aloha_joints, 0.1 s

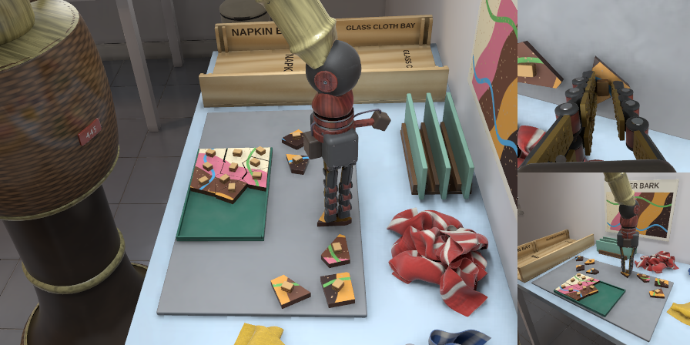R joints -6 49 30 69 0 32 143, 685 65 44, 0 0 -100, -67 74 0, 17. Torso joints 372. Camera 970 -654 768, -40 66 -64, 89 45 -9
[-0.097, 0.855, 0.520, 1.205, -0.001, 0.556, 2.502, 0.13, 0.372]

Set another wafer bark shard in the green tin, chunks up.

[-0.097, 0.854, 0.520, 1.205, -0.001, 0.556, 2.502, 0.08, 0.372]
